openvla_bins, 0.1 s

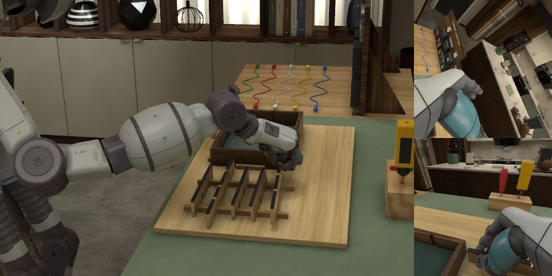R 193 59 1777, 15 61 78, 97 5 -22, 3, tips 22 45 153, 30 67 155, 6 69 154. L 72 -550 1722, 65 46 -61, -65 -10 -76, 119, tips 21 14 152, 30 -130 154, 6 -130 154. Camera 807, -3 -92 -38

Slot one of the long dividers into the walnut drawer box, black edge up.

128 128 128 128 130 129 0 128 128 128 128 128 128 128 128 128 128 128 128 128 128 128 255 128 128 128 128 128 128 128 128 128
